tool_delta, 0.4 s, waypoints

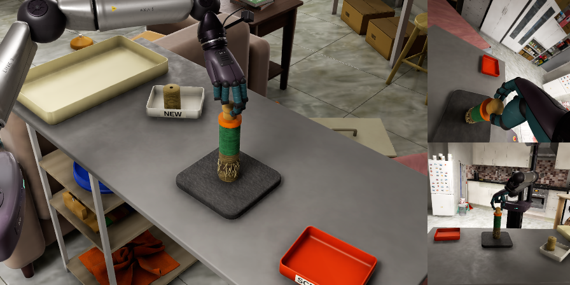R 42 645 1001, 0 100 1, 45 0 -89, 33, tips 14 22 125, 24 69 126, 6 70 126, -10 40 66, -21 39 60. Base. Camera 889, 0 60 80, 100 0 0

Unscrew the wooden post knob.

R499499501500500454483t502518495i499495498m499493496r500500496l501501496 B500501500
